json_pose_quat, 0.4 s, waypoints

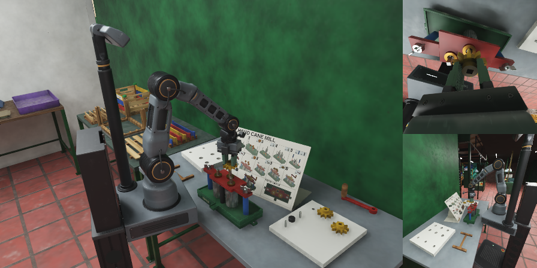R 392 45 232, 0 0 -100, 65 -76 0, 29. Base. Camera -99 -1101 918, 28 87 -40, 94 -33 -7
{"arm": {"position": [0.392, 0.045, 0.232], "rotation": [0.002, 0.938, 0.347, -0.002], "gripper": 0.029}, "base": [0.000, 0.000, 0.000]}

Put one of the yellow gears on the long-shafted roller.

{"arm": {"position": [0.391, 0.046, 0.222], "rotation": [0.001, 0.940, 0.340, -0.006], "gripper": 0.016}}
